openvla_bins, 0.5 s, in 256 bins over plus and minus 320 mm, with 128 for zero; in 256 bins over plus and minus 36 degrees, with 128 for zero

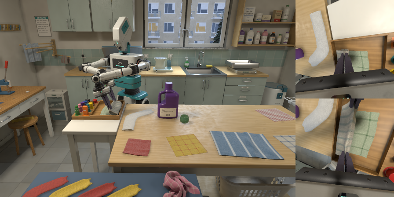R -304 9 1618, 34 87 35, -94 32 12, 4. L -307 74 1452, 34 88 34, -94 32 13, 4. Base. Camera 681, 0 -93 -37

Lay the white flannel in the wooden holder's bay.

119 135 131 128 128 128 3 119 135 131 128 128 128 6 128 128 128
